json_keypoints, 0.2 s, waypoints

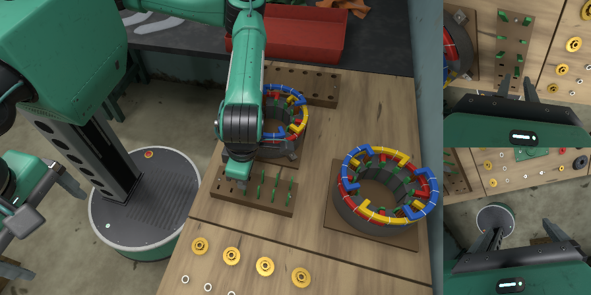R 372 -398 361, 0 0 -100, 0 -100 0, 110. L 567 -114 118, 0 0 -100, 1 -100 0, 29. Base. Camera 679 -437 729, -26 53 -81, 94 32 -9
{"right": {"points": [372.3, -398.0, 480.6, 372.0, -332.7, 360.8, 372.1, -462.7, 360.4]}, "left": {"points": [567.1, -113.7, 238.2, 567.1, -138.6, 118.3, 566.5, -89.5, 118.2]}, "base": [0.0, 0.0, 0.000]}

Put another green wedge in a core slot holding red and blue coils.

{"right": {"points": [372.6, -397.6, 480.6, 372.4, -332.3, 360.7, 372.5, -462.3, 360.5]}, "left": {"points": [572.6, -113.8, 217.1, 572.6, -138.6, 97.2, 571.5, -89.4, 97.1]}}
